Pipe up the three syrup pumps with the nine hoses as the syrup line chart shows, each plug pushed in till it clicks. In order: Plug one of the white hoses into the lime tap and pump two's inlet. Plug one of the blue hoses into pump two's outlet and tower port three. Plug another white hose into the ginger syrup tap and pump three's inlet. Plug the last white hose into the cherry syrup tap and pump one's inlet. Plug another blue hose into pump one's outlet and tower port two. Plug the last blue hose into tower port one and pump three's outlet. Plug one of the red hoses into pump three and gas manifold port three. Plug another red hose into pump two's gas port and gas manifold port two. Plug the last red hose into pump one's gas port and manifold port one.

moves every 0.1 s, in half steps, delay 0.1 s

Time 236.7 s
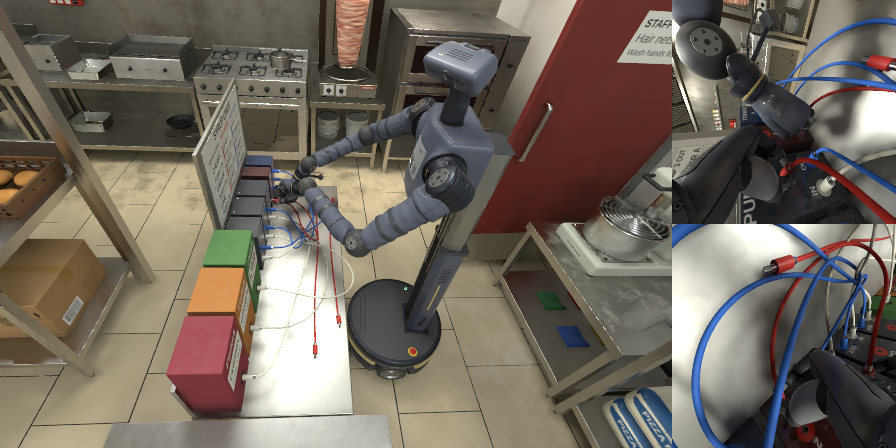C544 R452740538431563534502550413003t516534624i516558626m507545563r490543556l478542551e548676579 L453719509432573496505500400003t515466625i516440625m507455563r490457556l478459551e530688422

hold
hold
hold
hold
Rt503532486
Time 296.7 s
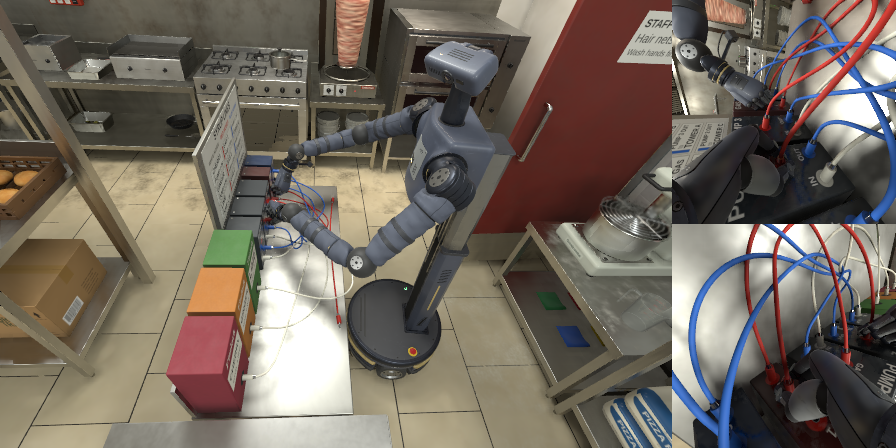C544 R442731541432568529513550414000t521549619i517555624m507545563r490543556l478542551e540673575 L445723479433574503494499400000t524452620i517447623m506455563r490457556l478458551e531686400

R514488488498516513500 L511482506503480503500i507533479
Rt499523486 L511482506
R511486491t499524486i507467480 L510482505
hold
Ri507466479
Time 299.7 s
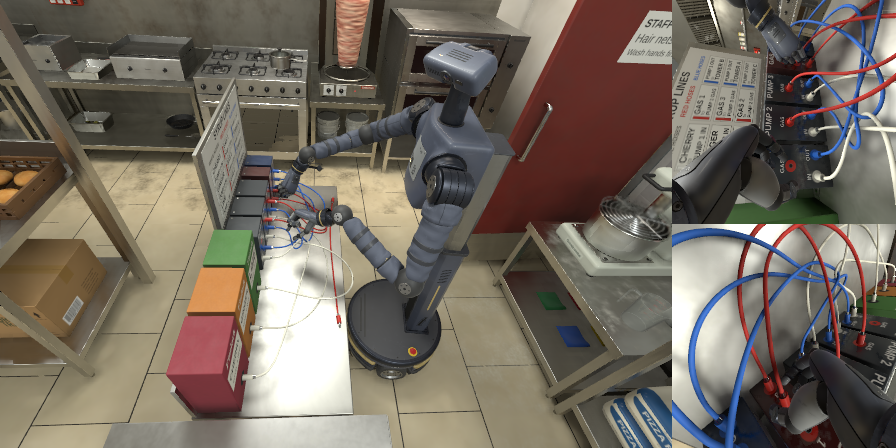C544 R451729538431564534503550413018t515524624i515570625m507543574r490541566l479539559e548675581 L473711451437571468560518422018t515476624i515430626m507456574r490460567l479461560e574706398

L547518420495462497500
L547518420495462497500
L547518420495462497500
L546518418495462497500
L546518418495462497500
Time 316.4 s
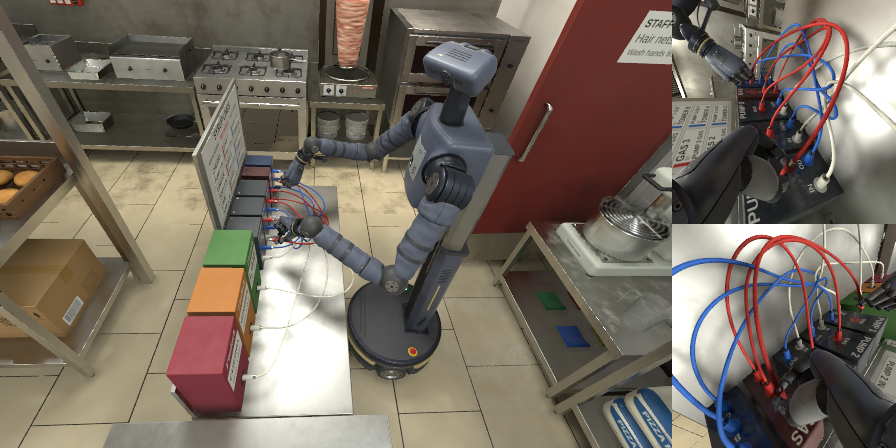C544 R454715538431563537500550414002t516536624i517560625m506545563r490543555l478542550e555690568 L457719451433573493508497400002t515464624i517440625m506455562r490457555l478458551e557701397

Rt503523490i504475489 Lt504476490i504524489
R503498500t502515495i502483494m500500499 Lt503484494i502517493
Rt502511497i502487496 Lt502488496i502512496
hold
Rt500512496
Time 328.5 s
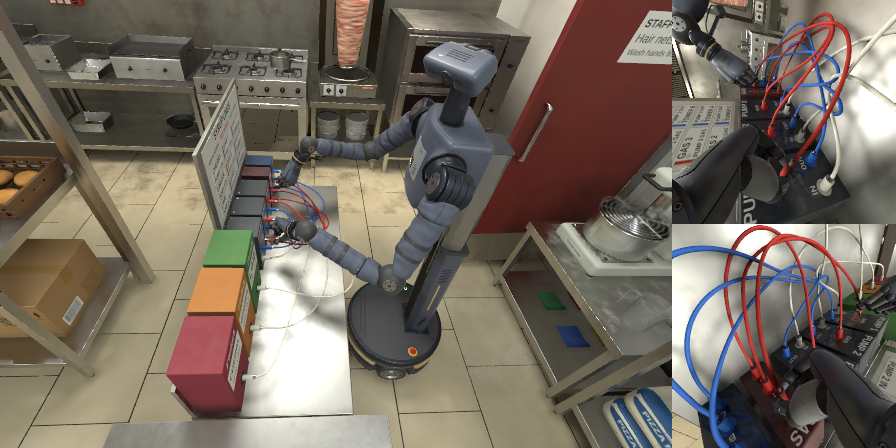C544 R452716538431563536501550414003t515534624i516560625m506545563r490543555l478542550e553689567 L455719452432573496506500400003t515466624i516440625m506455562r490457555l478458551e556700397

hold
hold
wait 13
R497504500 L496504501499500490500
R496508498 L491508502500500482500
R493506498 L489506502
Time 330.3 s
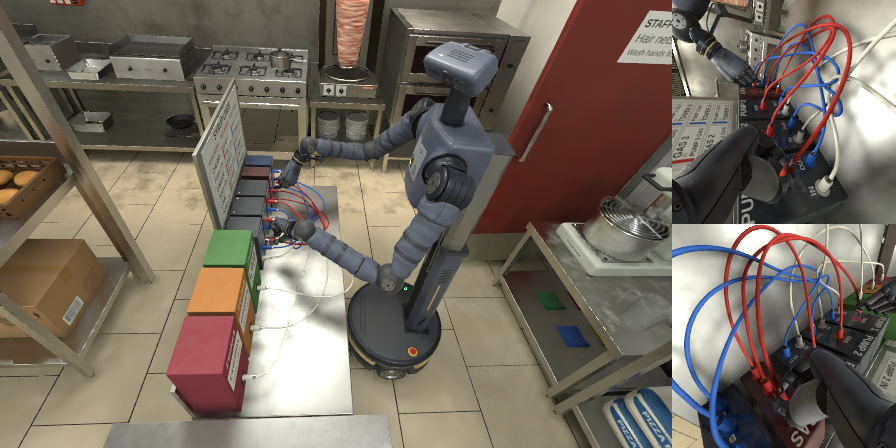C544 R452716538431563536501550414003t515534624i516560625m506545563r490543555l478542550e553689567 L454720452435576496506500400003t515466624i516440625m506455562r490457555l478458551e554700397

R492502499 L490504501502500496500
R492500499 L492502499
R492498499 L489498499
R490498501 L489498499
R490498501 L492498499
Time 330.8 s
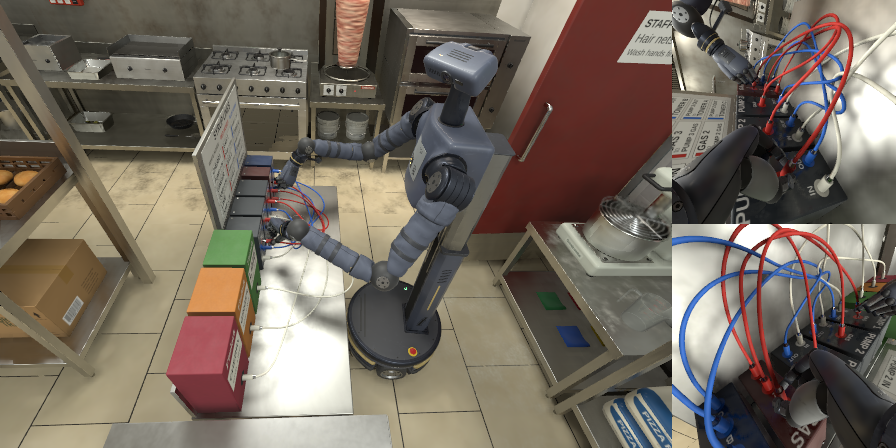C544 R449717537431563536501550414003t515534624i516560625m506545563r490543555l478542550e552689566 L451721452438578497506500400003t515466624i516440625m506455562r490457555l478458551e550698398

R491496502 L493496498
R494494502500500500500t501515495i503484494 L495492497t499486495i502514495
R494496502t501518494i503481493 Lt500483494i503517494
Rt502521492i504478491 Lt500480492i503520492
Rt502524490i504476489 Lt501477491i504523491
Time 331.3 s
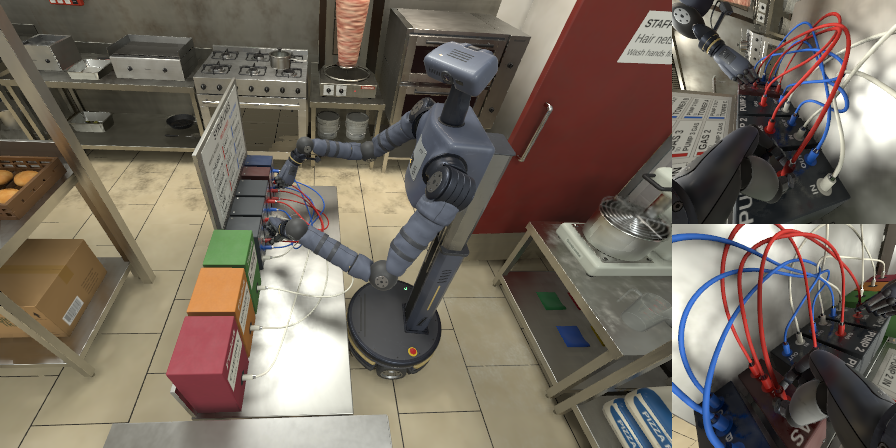C544 R448717538431563535502550413003t515535624i516560625m506545563r490543555l478542550e550688565 L451720452438579497506500400003t515465624i516440625m506455562r490457555l478458551e549698398

Rt502526489i505473487 Lt502474489i505525489
Rt503529487i504471485 Lt502471487i505529486
R493498501t504535482i504464479 L493498498500502500500t503464481i505535479
R489498502500498500500t505536481i506463479 L489498496t504463480i507536479
R483496502500496497500 L485500495500504500500i507537478
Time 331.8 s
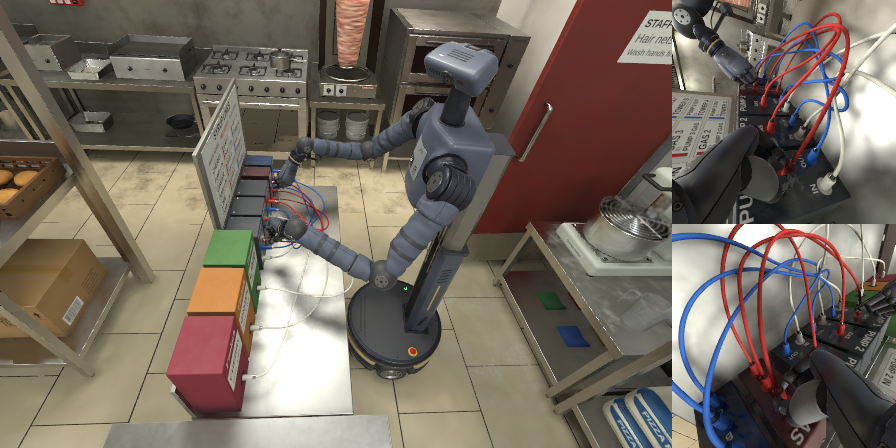C544 R448716538431563535502550414002t515536624i517560625m506545563r490543555l478542550e550688565 L450720452438579497505500400002t515464624i517441625m506455562r490457555l478458551e548698398

R479496503500496497500i507463478 L481500493498506501500t504463480
R477498504500494497500 L477500491498506501500
R475496505499494498500 L477500491501506502500
R471496504500494500500 L472500489501506502500
R467496505500496500500 L468502488498504501500
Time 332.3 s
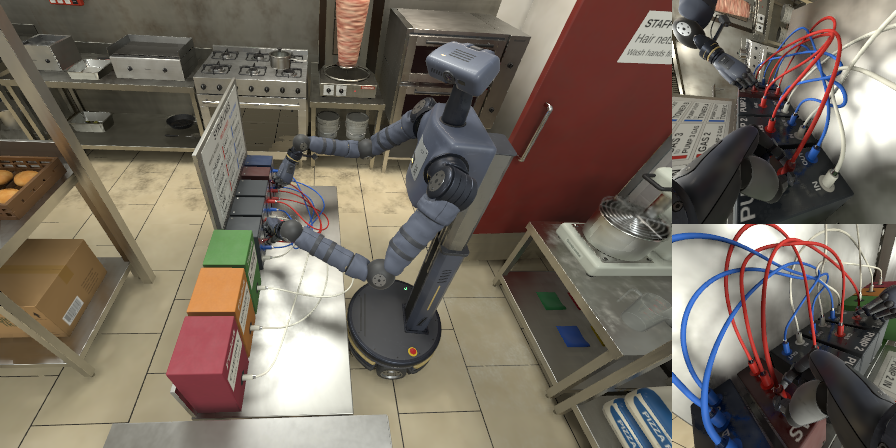C544 R446716538432566532508550414001t516537623i517560625m506545563r490543555l478542550e547686565 L449720451439579501499500400001t516464623i516440625m506455562r490457555l478458551e545696397

R466496506500496500500t504536480i507463479 L465502487498504501500
R463498506500496500500 L464502486t504464480
R463498506500496500500 L464504486500502503500
R470498505 L470502486
hold
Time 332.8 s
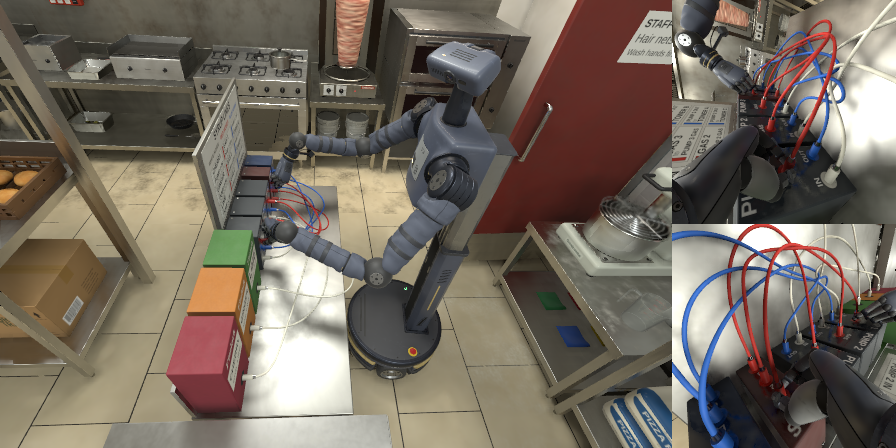C544 R444716539432568528513549414000t520540622i516564625m506545563r490543555l478542550e543683564 L447720451439579504493500400000t518461622i516437625m506455562r490457555l478458551e543694397

hold
R483502499501508507500t501531483 L482504494500490500500
R499504496501516510500 L497502503500480500500
R503504495499514508500 L501502504501482502500
R500504497500506506500t502533481 L500502503
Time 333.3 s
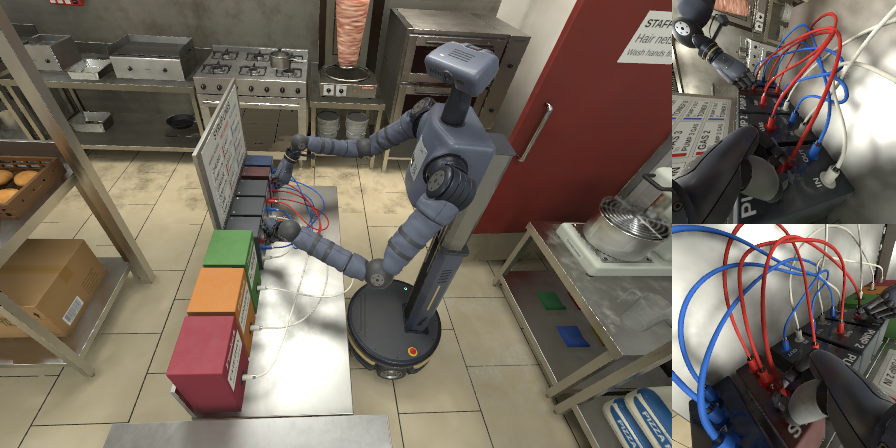C544 R445716538432565533506550414000t519539622i516563625m506545563r490543555l478542550e545685565 L447720451438579499501500400000t517461622i516437625m506455562r490457555l478458551e544695397

hold
hold
R500502500t501523489i505473489 L500500500t503476489i505528488
R503500500t500506498i501493498 L503500500t501494498i501507498
R504500499t500499500i500501500 Lt500501500i500499500
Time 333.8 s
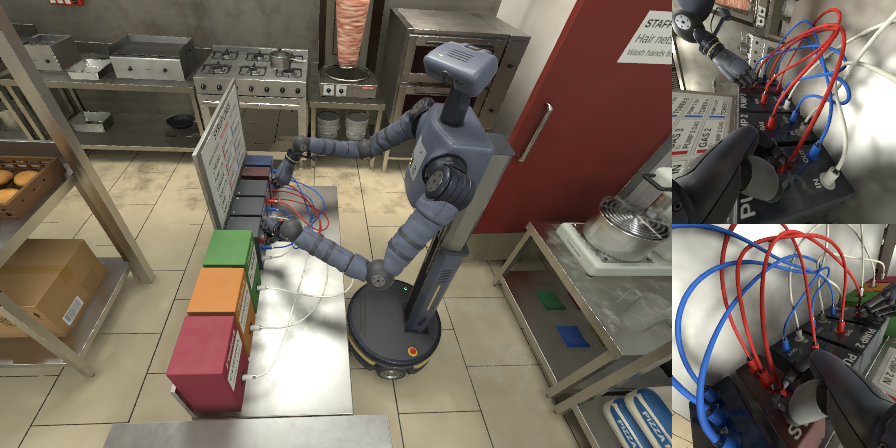C544 R445716538431564534504550414000t518539623i515563625m506545563r490543555l478542550e547686565 L447720451438578498503500400001t517462623i515437625m506455562r490457555l478458551e546696398

R506500500500502500500t500498500i500502500 L506500500t500502500i500497500
R508500501t501497500i500503500 L508500501t500503500i500497500
R510498499t500494500i500505500m500500501r500499501l500500501 L511498501t500506500i500495500m500500501r500501501l500501501
R517490501t499482501i500513500m500498504r500498504l500499503 L518490500t500517501i500488500m500501505r500502504l500502503
R528480502t498482501i500511500m500500506r500496505l501497504 L530480501t499518501i500489500m500501506r500502507l501503504e520508496
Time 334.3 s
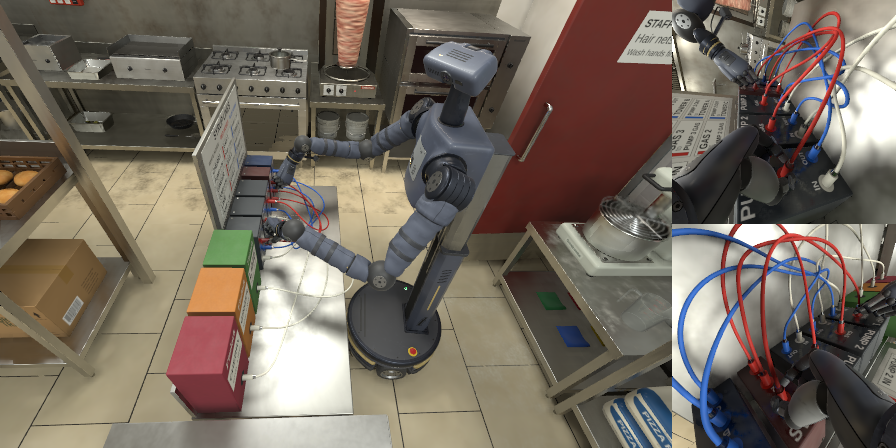C544 R447716538431564534504550414009t518533623i515569626m506545563r490543556l478542551e548687566 L450719451438578498503500400009t516468623i515432626m506455563r490457556l478458551e547697397

R545468503t498487501i500507500m500500506r500498506l500499504 L545468501i500493500m500500506r500502506l501502506
R559460507m500500506l500499503 L560460499m500500506r500500502
R569458512t499498500m500499505r500499503l500500502e540506531 L570458492m500501505r500500502l500500503
R572458517t499499500m500499504r500500502l501500502 L575458489m500501504r500501503l500500502
R568462518r500500502 L572462486
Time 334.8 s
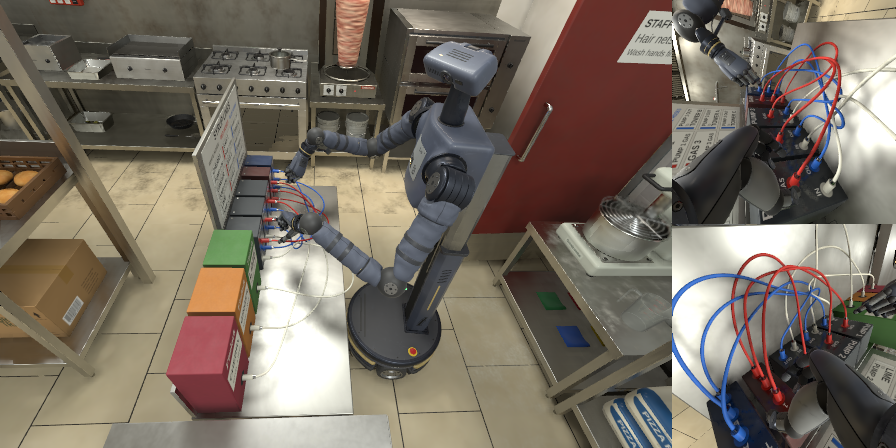C544 R462706540431564534503550414029t516517624i515578626m506544573r490539563l478539556e557688573 L465710450438578498503500400029t515484624i515422626m506456572r490459563l478461558e555699393

R559466520r500500502l500500502 L564466485r500500502l501500502
R547474515r500500502l500500502 L549474489m500500501r500500501e528502486
R533482511 L533484493499500498500
R517492507 L516492497
L504498499
